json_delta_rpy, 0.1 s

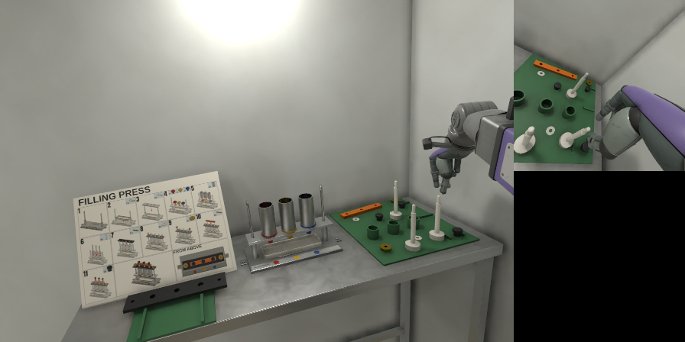R 652 -215 1029, 0 0 -100, 94 -34 0, 10, tips 15 27 122, 15 68 123, 6 36 87, -9 31 78, -18 32 70. Base. Camera 8 356 1366, 95 -12 -29, -16 -98 -14

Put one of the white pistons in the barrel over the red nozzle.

{"arm": {"position": {"x": -0.2, "y": -0.3, "z": -6.7}}}
